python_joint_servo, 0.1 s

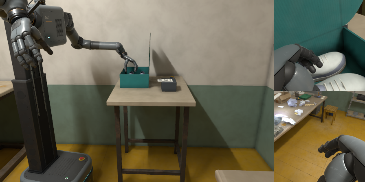R joints 55 125 -75 91 -81 39 -105, 485 -631 1214, 45 21 -87, 25 -96 -10, 96, tips 17 -13 122, 29 106 123, 6 107 125, -18 107 121. L joints -14 49 12 91 75 -52 -5, 467 513 913, 5 -37 -93, -99 -14 0, 59, tips 17 -11 124, 27 -87 125, 6 -86 124, -16 -85 121. Torso joints 792. Base. Camera 941 -1246 1318, -22 93 -31, 97 23 -1
right.servo_j([0.957, 2.188, -1.312, 1.592, -1.409, 0.679, -1.830])
right.gripper.move(0.096)
right.move_thumb(0.017, -0.013, 0.122)
right.move_index(0.029, 0.106, 0.123)
right.move_middle(0.006, 0.107, 0.125)
right.move_ring(-0.018, 0.107, 0.121)
left.servo_j([-0.238, 0.849, 0.213, 1.592, 1.315, -0.906, -0.091])
left.gripper.move(0.059)
left.move_thumb(0.017, -0.011, 0.124)
left.move_index(0.027, -0.087, 0.125)
left.move_middle(0.006, -0.086, 0.124)
left.move_ring(-0.016, -0.085, 0.121)
torso.move(0.792)
base.move(0.000, 0.000, 0.000)

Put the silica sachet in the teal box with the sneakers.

right.move_index(0.029, 0.106, 0.124)
left.servo_j([-0.253, 0.872, 0.242, 1.635, 1.323, -0.936, -0.053])
left.gripper.move(0.062)
left.move_thumb(0.017, -0.007, 0.124)
left.move_index(0.027, -0.085, 0.125)
left.move_middle(0.006, -0.086, 0.125)
left.move_ring(-0.016, -0.086, 0.121)
